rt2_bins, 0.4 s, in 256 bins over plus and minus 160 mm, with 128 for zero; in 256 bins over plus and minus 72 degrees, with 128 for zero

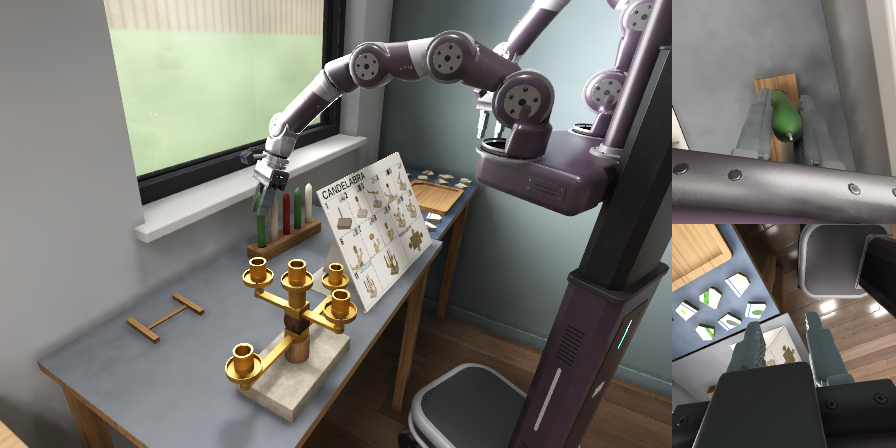R 321 -121 320, 0 -1 -100, -98 -18 0, 40. L 507 548 146, 1 35 -94, 100 -1 1, 23. Base. Camera -378 935 582, 73 -52 -44, -57 -82 5

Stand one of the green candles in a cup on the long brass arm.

0 128 128 128 128 128 128 146 89 154 172 128 128 133 254 128 128 128
